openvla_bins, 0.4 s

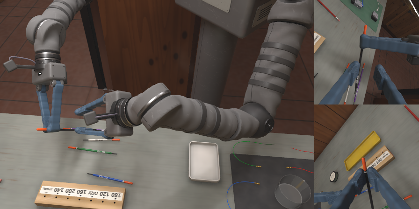R -274 60 691, 8 99 -7, -77 10 64, 4. L -191 43 686, -76 15 63, -6 -99 16, 30. Camera 728, 0 -66 -75

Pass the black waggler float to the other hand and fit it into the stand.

140 117 115 118 68 124 0 128 128 128 128 128 128 61
